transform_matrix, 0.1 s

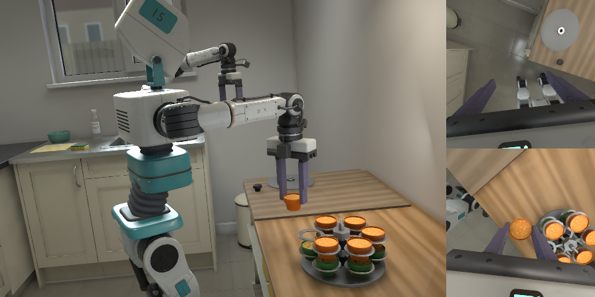R 251 -528 995, 0 1 -100, 33 -94 -1, 53. L 428 103 1166, 0 0 -100, 0 -100 0, 128. Base. Camera -367 -1338 1373, 44 87 -22, 88 -47 -8
right matrix: 0.943 0.332 0.001 0.251 0.332 -0.943 0.006 -0.528 0.003 -0.006 -1.000 0.995; gripper: 0.053
left matrix: 1.000 0.000 0.001 0.428 0.000 -1.000 -0.001 0.103 0.001 0.001 -1.000 1.166; gripper: 0.128
base: 0.000 0.000 0.000

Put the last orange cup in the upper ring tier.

right matrix: 0.943 0.333 -0.001 0.234 0.333 -0.943 -0.001 -0.579 -0.001 0.000 -1.000 1.003; gripper: 0.049
left matrix: 1.000 0.000 0.001 0.428 0.000 -1.000 0.000 0.103 0.001 0.000 -1.000 1.166
